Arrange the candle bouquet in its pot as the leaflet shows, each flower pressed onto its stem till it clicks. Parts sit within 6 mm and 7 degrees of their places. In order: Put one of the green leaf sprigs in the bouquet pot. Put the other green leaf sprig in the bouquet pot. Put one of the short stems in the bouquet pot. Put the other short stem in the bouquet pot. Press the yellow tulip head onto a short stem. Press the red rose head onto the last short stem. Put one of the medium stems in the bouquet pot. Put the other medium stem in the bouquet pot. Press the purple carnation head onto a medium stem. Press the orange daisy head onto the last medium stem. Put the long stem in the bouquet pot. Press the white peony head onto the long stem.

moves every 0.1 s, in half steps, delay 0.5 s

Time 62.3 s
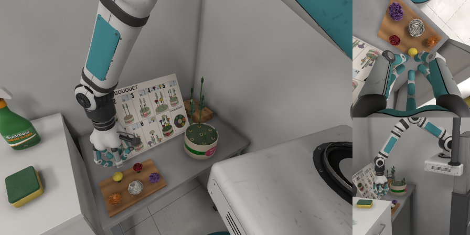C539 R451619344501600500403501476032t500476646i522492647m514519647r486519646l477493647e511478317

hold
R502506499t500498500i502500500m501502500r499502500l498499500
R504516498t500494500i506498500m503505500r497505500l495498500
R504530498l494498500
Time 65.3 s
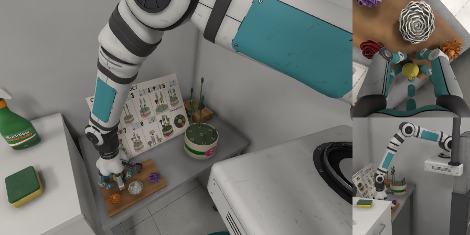C539 R449649343500600500403500477043t500471646i528491647m518524647r483524646l472491647e500500321

Rt500506500i495502500m496495500r503496500l505502500
Rt500506500i495502500m496495500r503496500l505502500
Rt500505500i495501500m496495500r503496500l505502500
Rt500506500i494501500m496495500r503496500l506502500
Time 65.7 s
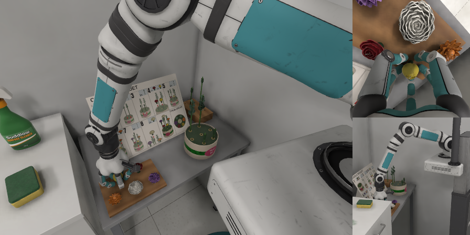C539 R449649343500600500403500477032t500475647i523493647m514519647r486520647l477493647e500500321

Rt500506500i494502500m498498499r503496500l506502500
Rt500500499i494502500m499499499r503495500l501500499
Ri494502499r501499499
Rt500507497i493502495m494491495r505494495l510503495
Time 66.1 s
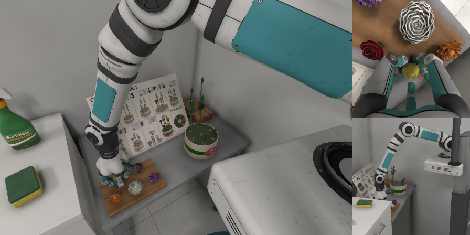C539 R449649343500600500403500477020t500482647i517495647m510513647r489515647l483495647e500500321

Rt500512495i487504491m490487492r509489492l516505492
Ri487505491m491487492r509488492l517505492
R502492499i487504492r509488492l516505491
R502480499m491488491
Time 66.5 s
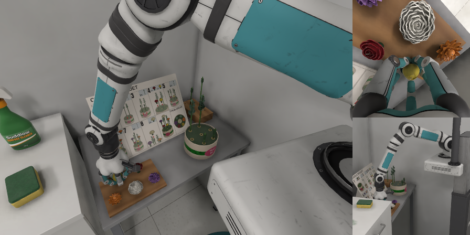C539 R449649343500600500403500477014t500485647i513496648m508512648r491512648l485495648e500500321

R502464499
R502446499
R515434503
R537428515
